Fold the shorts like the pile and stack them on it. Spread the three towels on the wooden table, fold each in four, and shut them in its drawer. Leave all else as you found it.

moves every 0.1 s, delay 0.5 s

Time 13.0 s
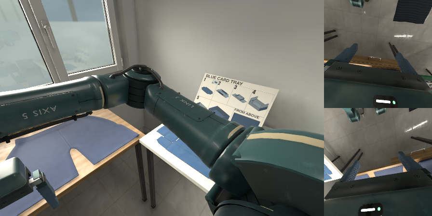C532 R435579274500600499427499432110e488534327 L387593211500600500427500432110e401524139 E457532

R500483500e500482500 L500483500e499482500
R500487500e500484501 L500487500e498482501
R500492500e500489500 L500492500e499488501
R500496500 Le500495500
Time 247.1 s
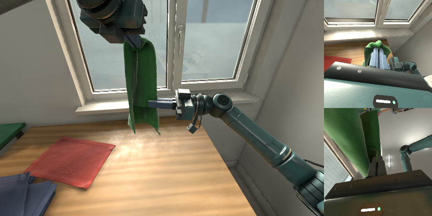C532 R490553345400495502498500400004e591582291 L484513350520555581597500476003e404511291 E500532

hold
hold
hold
hold
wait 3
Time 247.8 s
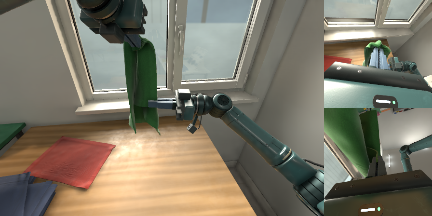C532 R490553345400495502498500400004e591582291 L484513350520555581597500476003e404511291 E500532

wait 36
R512501508502502495500 L504502506500499500500
R524501516504503491500e516481502 L509504511500498500500
R529501519504504489500 L512506513
R528501518504504489500 L510506514501498500500
R526501518505503488500 L509506513
R526501518505503488500 L509506513500498500500
R526501518504504489500 L510507514500498500500
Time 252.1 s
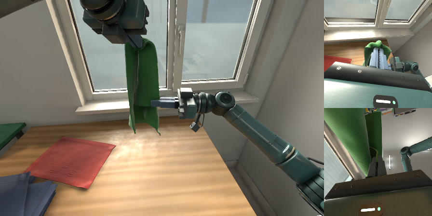C532 R495553348400502504496503400004e595578291 L486514353519555581597500477003e407511292 E500532

R526501518504504489500 L509507514501498500500
R524500518505504489500 L509507513
R523501518505504489500 L508507513500498500500
R523501518505504488500e504481503 L508508513500498500500
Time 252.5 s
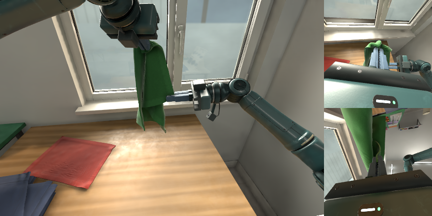C532 R506553355402517509492510401004e599572292 L489516358518555582598500479003e410511294 E500532

R523500518505504488500e504479503 L509509514501498500500
R522500517504503489500e502483502 L508509514
R521500517504503489500e499485504 L508509513500498500500
R519500517505504489500 L507509514
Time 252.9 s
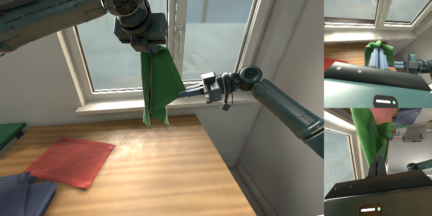C532 R517554363407532517489519402004e602565293 L494520364516554582598500481003e416512297 E500532

R519500517505504488500 L508509514500498499500
R518499517506504489500 L507509513
R517499517507504490500 L507510513501500500500
R517499517507504489500 L507510514
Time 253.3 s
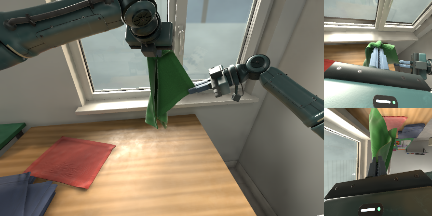C532 R527554371415546524488527404004e603557294 L497524370514554583599501484003e421514300 E500532

R517499517507505489500 L507511514
R517499517507505490500 L507512514500500500500
R517498518508504490500 L507512514
R517498517508504489500 L507512514
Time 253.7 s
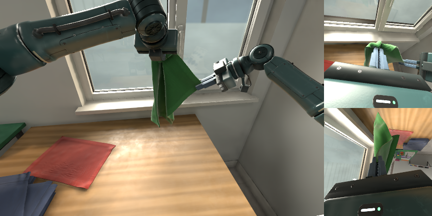C532 R535554378425557533488537408004e602551295 L501528376512554583599500486003e426516302 E500532

R516498517507505489500 L507513514
R515497517507505490500 L506513514
R515497517508504490500 L506514514500501500500
R514497516508504489500 L506514514
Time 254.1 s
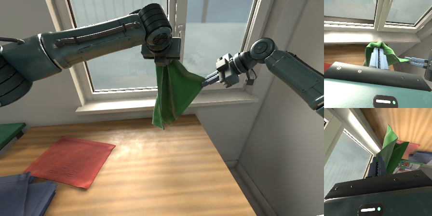C532 R542553386437564544489549414004e601547296 L504533383513554583599500485003e430519304 E500532

R513498516507504489500 L506514514
R513497516507504490500 L506515514
R513497516507505490500 L506515514
R512497516508505490500 L505516514
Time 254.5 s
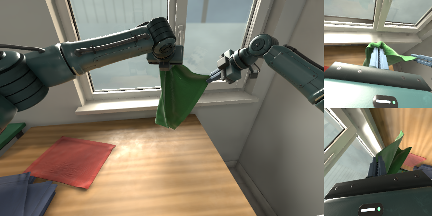C532 R549552394452568556492560420004e600544297 L507539389513554583599500485003e435522306 E500532

R509496515507504490500 L504515513
R506497509504502494500 L502509508
R502499503502501498500 L501503503
hold
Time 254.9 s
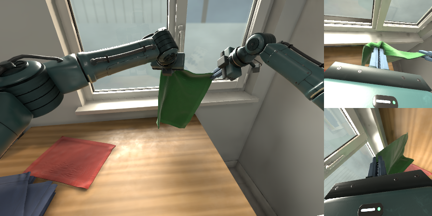C532 R555551401466567566498569428004e598541298 L510545395514554583599500484003e440526308 E500532

hold
L500499500500500500500
hold
E498500
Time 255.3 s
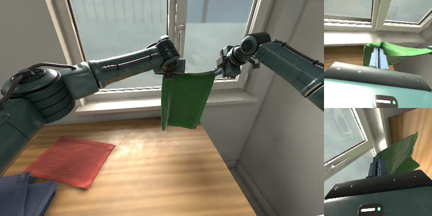C532 R559550406477565572502575433004e596540300 L511550400514554583599500484003e445530308 E500532

L499500499 E484503
E460509
E438514
E435515
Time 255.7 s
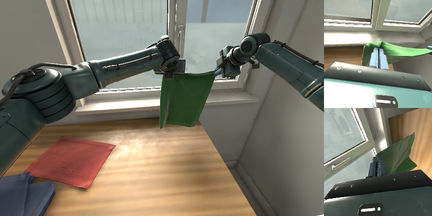C532 R559550406477565573502575434004e596540300 L511550400514554583599500484003e445530308 E500532

E453511
hold
hold
hold
